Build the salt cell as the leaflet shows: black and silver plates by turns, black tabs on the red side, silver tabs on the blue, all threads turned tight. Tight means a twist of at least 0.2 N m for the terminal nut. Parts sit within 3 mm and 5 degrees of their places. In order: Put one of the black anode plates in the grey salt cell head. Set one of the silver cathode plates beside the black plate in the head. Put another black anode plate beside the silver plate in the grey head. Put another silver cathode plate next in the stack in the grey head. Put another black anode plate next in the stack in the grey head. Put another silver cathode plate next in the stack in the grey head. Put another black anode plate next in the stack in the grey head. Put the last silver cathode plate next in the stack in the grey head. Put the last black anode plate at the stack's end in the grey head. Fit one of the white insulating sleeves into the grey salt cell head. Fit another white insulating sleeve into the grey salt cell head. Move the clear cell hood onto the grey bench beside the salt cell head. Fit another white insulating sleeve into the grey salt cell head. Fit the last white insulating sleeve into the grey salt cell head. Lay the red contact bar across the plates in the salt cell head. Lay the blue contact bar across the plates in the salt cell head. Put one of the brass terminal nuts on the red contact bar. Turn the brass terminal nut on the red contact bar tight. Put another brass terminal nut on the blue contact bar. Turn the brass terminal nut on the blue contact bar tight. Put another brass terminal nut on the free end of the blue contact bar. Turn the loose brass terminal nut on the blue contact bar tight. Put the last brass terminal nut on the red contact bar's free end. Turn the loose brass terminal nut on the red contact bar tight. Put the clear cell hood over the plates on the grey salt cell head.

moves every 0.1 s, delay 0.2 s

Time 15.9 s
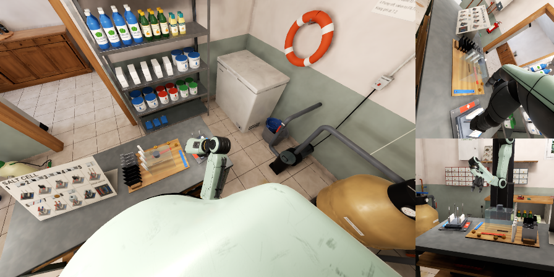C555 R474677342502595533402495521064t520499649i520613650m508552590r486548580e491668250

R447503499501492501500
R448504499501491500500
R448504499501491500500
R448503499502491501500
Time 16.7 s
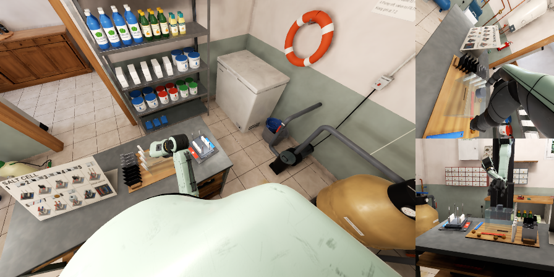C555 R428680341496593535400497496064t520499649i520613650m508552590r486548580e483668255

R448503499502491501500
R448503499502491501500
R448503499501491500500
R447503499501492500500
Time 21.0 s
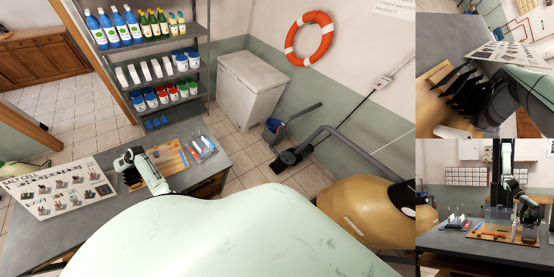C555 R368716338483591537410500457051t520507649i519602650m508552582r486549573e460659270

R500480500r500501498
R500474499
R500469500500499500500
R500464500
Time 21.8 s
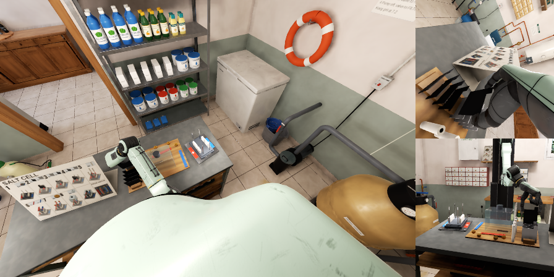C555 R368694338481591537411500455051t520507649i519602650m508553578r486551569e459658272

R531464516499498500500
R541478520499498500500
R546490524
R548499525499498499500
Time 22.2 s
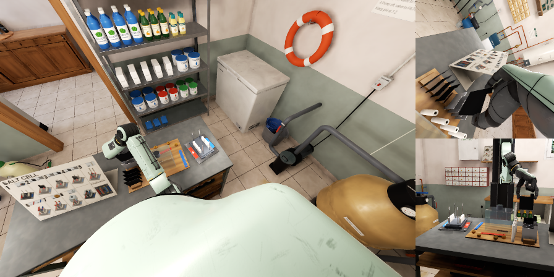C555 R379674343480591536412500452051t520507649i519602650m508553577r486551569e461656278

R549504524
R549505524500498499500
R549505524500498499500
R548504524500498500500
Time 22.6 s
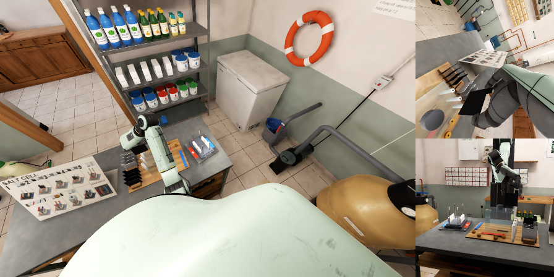C555 R400674354479591535413500450051t520507649i519602650m508553577r486551569e469656283

R548505524
R549505524500499499500
R549505524500498499500
R548504524500498499500
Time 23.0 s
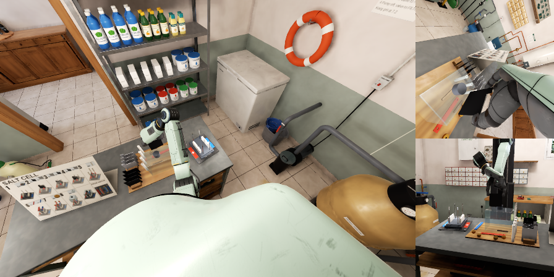C555 R421676364478591535415499448051t520507649i519602650m508553577r486551569e477654288

R548504524500498499500
R548504523
R548504523500499499500
R548503524500498499500
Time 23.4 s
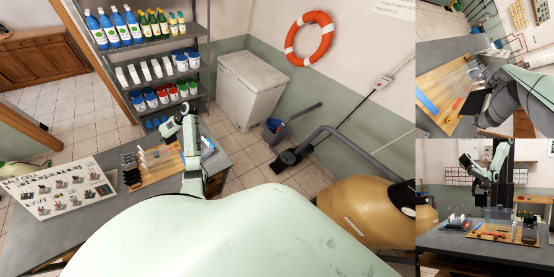C555 R440678374477591534416499445051t520507649i519602650m508553577r486551569e484651294

R548504524500498499500
R547505523500499499500
R544508522500499499500
R536517519
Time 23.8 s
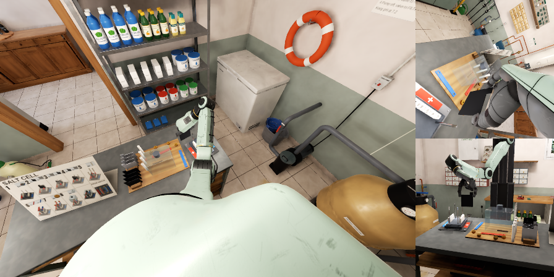C555 R464680386476591533418499442051t520507649i519602650m508553577r486551569e495642306

R525527516501499499500
R512532511
R503531506
R499519502
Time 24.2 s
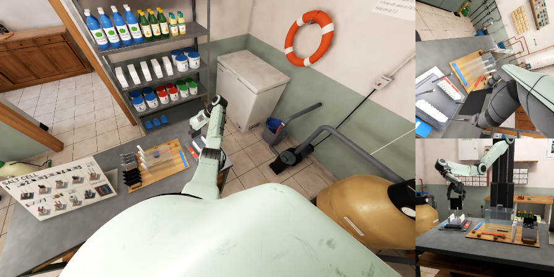C555 R478688393475591532419499441051t520507649i519602650m508553577r486551569e500635312

hold
hold
hold
R500508499
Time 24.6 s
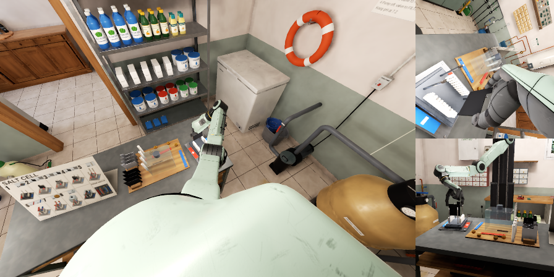C555 R479696395476591533419500441051t520507649i519602650m508553577r486551569e501633314

R500515499500501500500
R500514499
R501511499
R501506500
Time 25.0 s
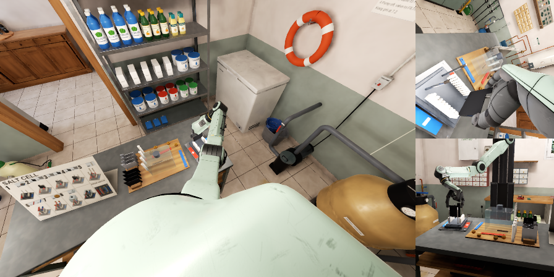C555 R479700394476591533419500442051t520507649i519602650m508553577r486551569e501633314

hold
hold
hold
R499507500
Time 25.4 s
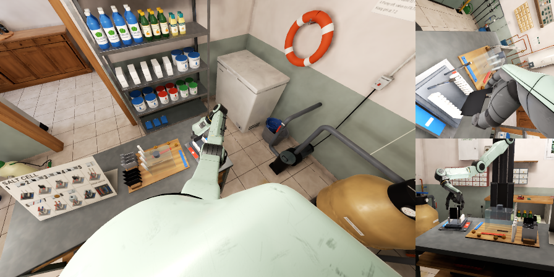C555 R479703395476591533419500442051t520507649i519602650m508553577r486551569e501632314

R498514501
R499515502
R499512502t501506500i500494500r500500499
R499507500t500502500i500498500r500500499
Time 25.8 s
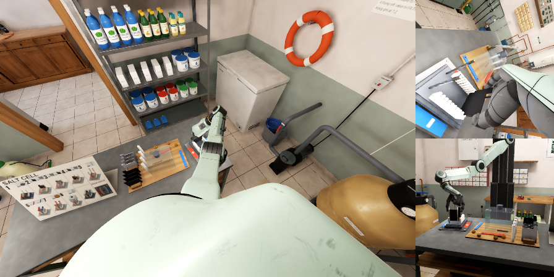C555 R478707395476591533419500442051t520507649i519602650m508553577r486551569e501630316

Rt500499500i500501500r500500501
Rr500500501
Rt500499500i500501500
Rt500499500i500501500
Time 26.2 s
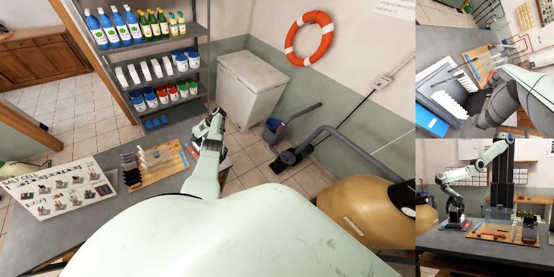C555 R478709395476591533419500442054t520506649i519603650m508553577r486551569e501629317

Rt500497500i500503500
Rt500494500i500507500m500499504r500499503
Rt500493500i500508500m500500507r500499506
Rt500496500m500500507r500498507
Rt500499500m500500507r500499506
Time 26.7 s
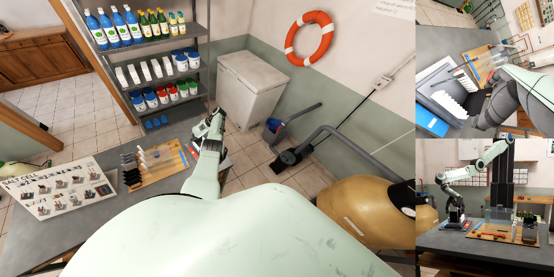C555 R478709395476591533419500442060t520502649i519608650m508553579r486550571e501629317

Rm500499505r500499504
Rm500500504r500500503
Rm500500502
Rr500500501
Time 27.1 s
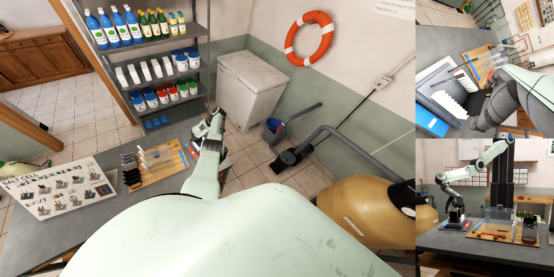C555 R478709395476591533419500442064t520499649i519612650m508552588r486548579e501629317

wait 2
R500486501
R500471500
R494466497499501499500
R485466495
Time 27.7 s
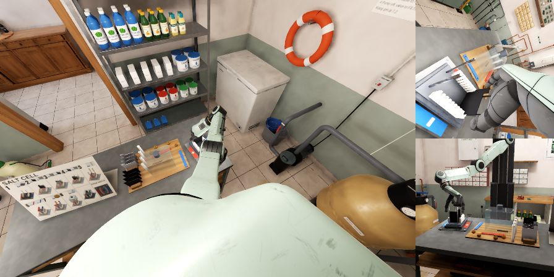C555 R478703395476591533419500442064t520499649i519612650m508552589r486549580e501632314

R473473493499501500500
R459486489498502500500
R451498487498502499500
R448504486498502499500
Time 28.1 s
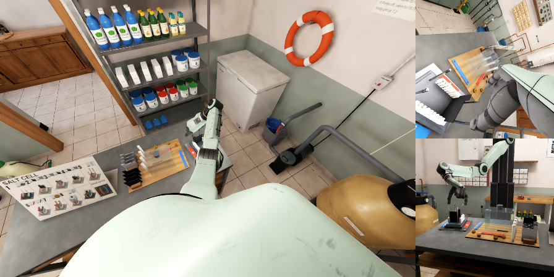C555 R470692393478592533417500444064t520499649i519612650m508552589r486549580e497637311

R448506486
R449506486499501500500
R450505486499502500500
R450506486499502500500
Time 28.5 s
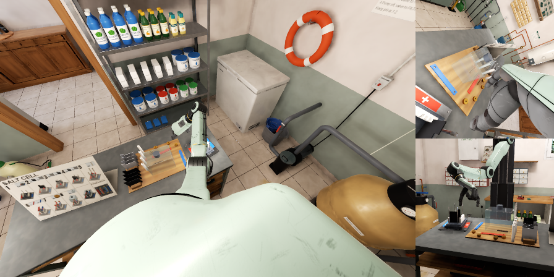C555 R444694386481593531416501446064t520499649i519612650m508552589r486549580e484644304

R449506486499502500500
R449505486498502500500
R449505486499502500500
R449505487499502500500
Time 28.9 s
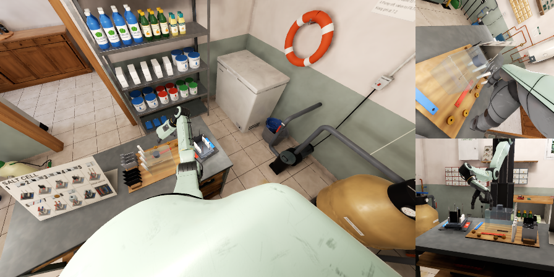C555 R425696381483594530414500449064t520499649i519612650m508552589r486549580e477646300

R450505487499502500500
R450505487499502500500
R450506486499502500500
R449505486499502500500
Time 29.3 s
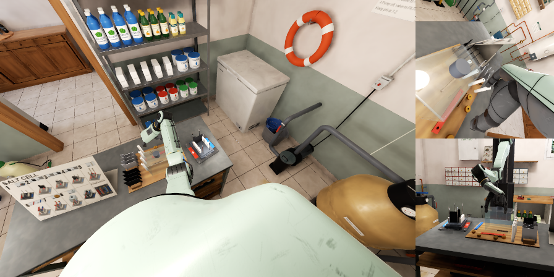C555 R399699374485595528412500452064t520499649i519612650m508552589r486549580e464646297

R450505486499501500500
R451505487499501500500
R453505488499502500500
R456504488499502500500
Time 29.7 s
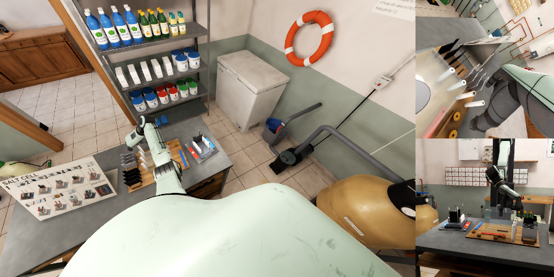C555 R377702368487596526411501454064t520499649i519612650m508552589r486549580e453641297

R460503489
R465503491500501501500
R476502494
R489501497
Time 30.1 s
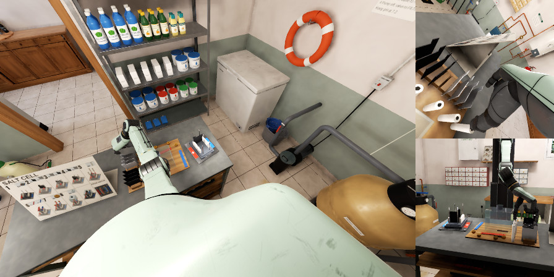C555 R359703363488596525410500456064t520499649i519612650m508552589r486549580e442634298

hold
hold
hold
hold
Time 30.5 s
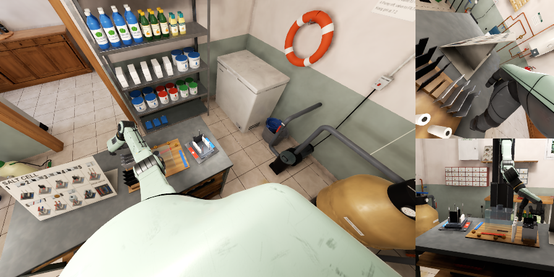C555 R356704362488596525410500456064t520499649i519612650m508552589r486549580e440633298

R501509500499501500500t500502500i500497500
R503518499t500503500
R502522500t500506501i501494501m500500497r500500497
R501521500t499501500i500499500m500500501r500500501
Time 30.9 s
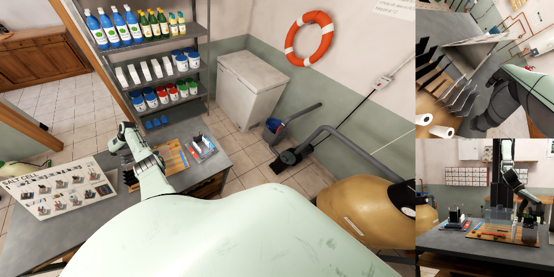C555 R357708362488596524410500457061t520501649i519610650m508552589r486549580e440632299

R500518500i500501500m500500501r500500501
R500515500t500499500
R500508500i500501500
hold
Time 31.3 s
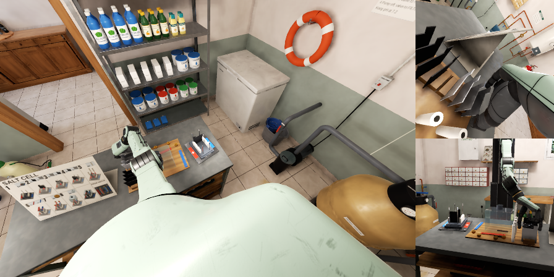C555 R357716361488596524410500457060t519502649i519609650m508552590r486549580e438626303

hold
Ri500498500
Rt500503500i500495500
Ri500495500
Ri500495500
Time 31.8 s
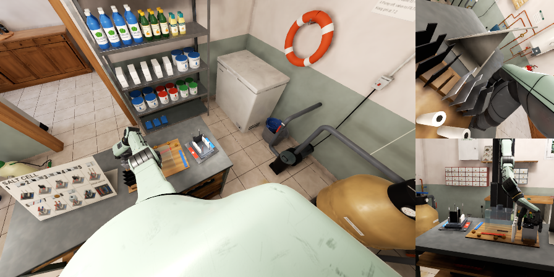C555 R357717362488596524410500457058t520503649i519608650m508552590r486549580e437626303

Rt500503500i500495500
Ri500495500
Rt500503500i500499500
Rt500501500i500497500m500500499r500500499
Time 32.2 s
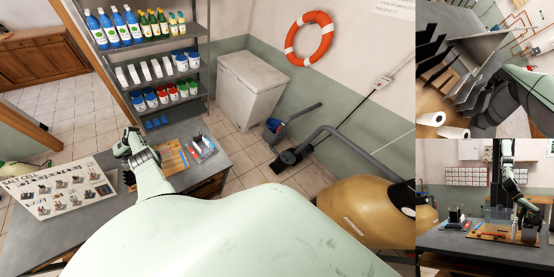C555 R357717361488596524410500457052t520506649i519603650m508552590r486549580e437626303

Rt500503500i500496500m500500496r500500497
Rt500503500i501494500r500500496
Rt500504500m500500496
Rm500500496r500500497
Rt500505500i500495500r500500497
R500499500t500507500i500494500m500500497r500501497
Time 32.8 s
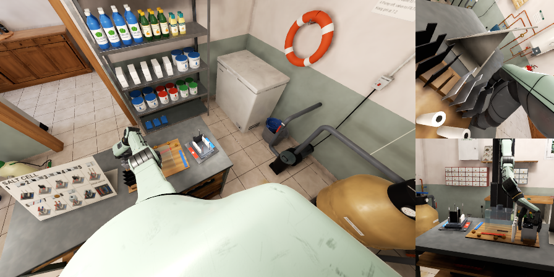C555 R357717361488596524410500457052t520506649i520601650m508553585r486549576e438626303

R499495501t500510500i500491500m500500497r500501497
R500490500i500490500m500500496r500501497
R501485499t500510499i501490499r500501497
R501481499500501500500t500509499i501490499m500500497r500501497
